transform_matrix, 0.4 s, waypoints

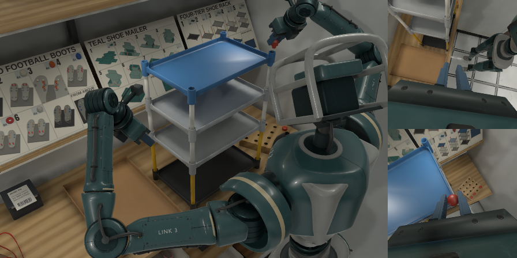R 449 -345 615, 59 -16 -79, -27 -96 0, 25. L 396 258 515, 4 -55 -83, -100 0 -4, 18. Base. Camera -271 666 1127, 60 -52 -60, -66 -75 -1
right matrix: 0.760 -0.269 0.591 0.449 -0.215 -0.963 -0.161 -0.345 0.613 -0.005 -0.790 0.615; gripper: 0.025
left matrix: -0.025 -0.999 0.037 0.396 -0.835 0.000 -0.550 0.258 0.550 -0.044 -0.834 0.515; gripper: 0.018
base: 0.000 0.000 0.000

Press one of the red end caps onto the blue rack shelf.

right matrix: 0.760 -0.269 0.591 0.452 -0.216 -0.963 -0.161 -0.344 0.613 -0.005 -0.790 0.601; gripper: 0.000
left matrix: -0.025 -0.999 0.037 0.396 -0.835 0.000 -0.550 0.258 0.550 -0.045 -0.834 0.515
